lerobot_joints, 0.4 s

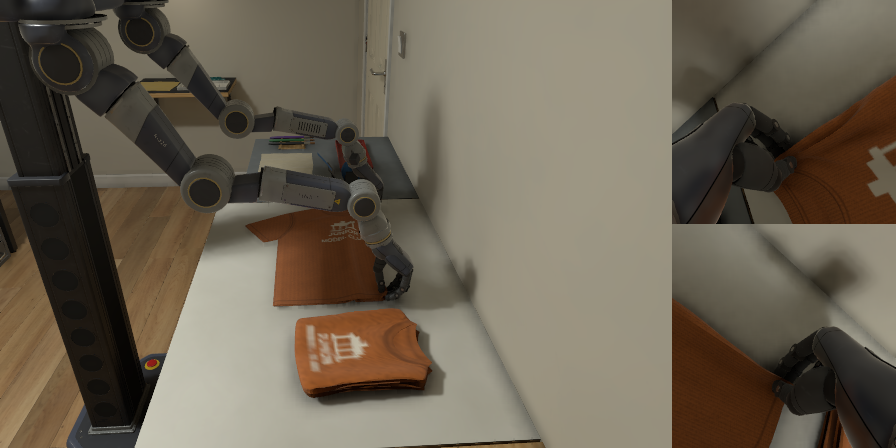R joints -1 44 2 34 -1 -56 0, 630 -191 21, -26 0 -97, 97 0 -26, 0, tips 16 43 123, 21 59 125, 4 58 125, -13 53 122, -27 55 109. L joints 2 45 5 32 -1 -55 -7, 633 226 21, -26 0 -97, -96 1 26, 1, tips 17 -43 122, 23 -59 125, 5 -59 124, -13 -54 122, -27 -56 109. Torso joints 686. Base. Camera 462 -1072 661, 6 88 -47, 100 -7 0
{"right_j1.pos": -1.0, "right_j2.pos": 43.7, "right_j3.pos": 1.5, "right_j4.pos": 34.2, "right_j5.pos": -1.3, "right_j6.pos": -55.6, "right_j7.pos": 0.4, "right_grip.pos": 0, "right_thumb_x.pos": 16.2, "right_thumb_y.pos": 43.3, "right_thumb_z.pos": 122.5, "right_index_x.pos": 20.9, "right_index_y.pos": 59.0, "right_index_z.pos": 125.4, "right_middle_x.pos": 4.1, "right_middle_y.pos": 58.1, "right_middle_z.pos": 124.9, "right_ring_x.pos": -12.6, "right_ring_y.pos": 53.1, "right_ring_z.pos": 121.7, "right_little_x.pos": -27.2, "right_little_y.pos": 55.4, "right_little_z.pos": 109.3, "left_j1.pos": 2.3, "left_j2.pos": 45.3, "left_j3.pos": 4.8, "left_j4.pos": 31.7, "left_j5.pos": -0.8, "left_j6.pos": -55.0, "left_j7.pos": -6.5, "left_grip.pos": 1, "left_thumb_x.pos": 17.4, "left_thumb_y.pos": -42.7, "left_thumb_z.pos": 122.5, "left_index_x.pos": 22.6, "left_index_y.pos": -59.2, "left_index_z.pos": 125.4, "left_middle_x.pos": 4.6, "left_middle_y.pos": -58.6, "left_middle_z.pos": 124.3, "left_ring_x.pos": -12.6, "left_ring_y.pos": -54.3, "left_ring_z.pos": 121.8, "left_little_x.pos": -27.2, "left_little_y.pos": -56.0, "left_little_z.pos": 109.3, "t1.pos": 686.1, "forward.pos": 0.0, "left.pos": 0.0, "turn_left.pos": 0.0}

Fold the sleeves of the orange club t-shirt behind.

{"right_j1.pos": -1.0, "right_j2.pos": 43.7, "right_j3.pos": 1.5, "right_j4.pos": 34.3, "right_j5.pos": -1.3, "right_j6.pos": -55.7, "right_j7.pos": 0.4, "right_grip.pos": 0, "right_thumb_x.pos": 18.4, "right_thumb_y.pos": 67.0, "right_thumb_z.pos": 110.5, "right_index_x.pos": 20.0, "right_index_y.pos": 42.3, "right_index_z.pos": 118.7, "right_middle_x.pos": 4.5, "right_middle_y.pos": 50.8, "right_middle_z.pos": 121.8, "right_ring_x.pos": -12.6, "right_ring_y.pos": 53.5, "right_ring_z.pos": 121.7, "right_little_x.pos": -27.5, "right_little_y.pos": 55.8, "right_little_z.pos": 109.3, "left_j1.pos": 2.2, "left_j2.pos": 44.8, "left_j3.pos": 4.8, "left_j4.pos": 32.4, "left_j5.pos": -0.8, "left_j6.pos": -55.3, "left_j7.pos": -6.6, "left_grip.pos": 0, "left_thumb_x.pos": 19.1, "left_thumb_y.pos": -66.0, "left_thumb_z.pos": 110.9, "left_index_x.pos": 20.3, "left_index_y.pos": -41.5, "left_index_z.pos": 118.3, "left_middle_x.pos": 4.8, "left_middle_y.pos": -52.1, "left_middle_z.pos": 121.3, "left_ring_x.pos": -12.4, "left_ring_y.pos": -54.4, "left_ring_z.pos": 121.2, "left_little_x.pos": -27.1, "left_little_y.pos": -56.0, "left_little_z.pos": 109.3, "t1.pos": 686.1, "forward.pos": 0.0, "left.pos": 0.0, "turn_left.pos": 0.0}
